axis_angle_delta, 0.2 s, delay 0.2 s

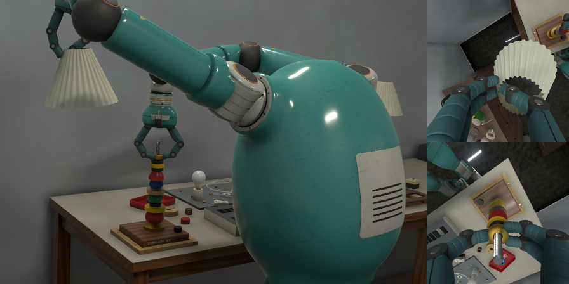R 369 150 223, 0 1 -100, 63 77 1, 19, tips 0 -20 129, 12 15 130, -12 16 130. L 391 423 502, 13 17 -98, -61 -76 -21, 0, tips 0 9 145, 12 -6 146, -12 -6 146. Base. Camera -885 1181 601, 70 -69 -19, -69 -72 7

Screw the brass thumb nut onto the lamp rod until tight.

right position: -0.1 0.1 0.0; rotation: 0.00 0.01 -1.00 55.5; gripper: 0.4; thumb: 0.0 1.3 -0.8; index: 0.0 -1.1 -0.6; middle: 0.0 -1.2 -0.6
left position: -0.1 0.1 0.1; rotation: -0.64 -0.77 0.01 0.1; thumb: 0.0 -0.7 -0.4; index: 0.0 0.6 -0.2; middle: 0.0 0.5 -0.2
base: 0.0 0.0 0.0
